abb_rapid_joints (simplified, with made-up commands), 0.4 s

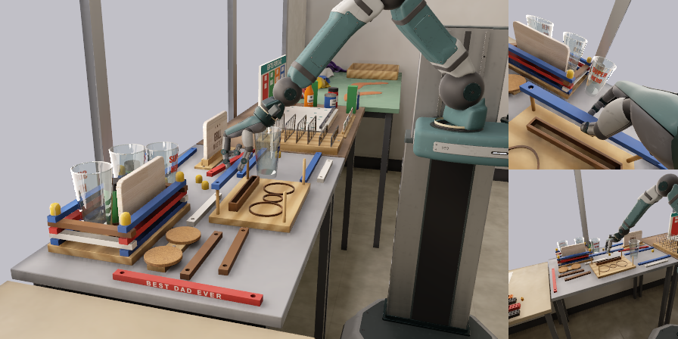R joints 64 36 105 -4 31, 357 -550 903, 35 -1 -94, 3 -100 3, 7, tips 15 30 125, 15 61 126, 6 44 68. Torso joints 608. Base. Camera 1525 -121 1312, -90 -29 -32, -31 95 1
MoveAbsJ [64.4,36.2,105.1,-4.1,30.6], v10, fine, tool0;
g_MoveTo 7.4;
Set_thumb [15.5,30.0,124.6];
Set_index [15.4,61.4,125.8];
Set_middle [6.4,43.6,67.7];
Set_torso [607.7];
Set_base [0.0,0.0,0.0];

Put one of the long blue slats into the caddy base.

MoveAbsJ [64.4,41.7,104.6,-9.1,30.6], v150, fine, tool0;
g_MoveTo 4.1;
Set_thumb [15.4,31.9,123.5];
Set_index [15.4,59.4,124.8];
Set_middle [6.4,43.6,69.7];
Set_base [-0.1,0.0,0.0];
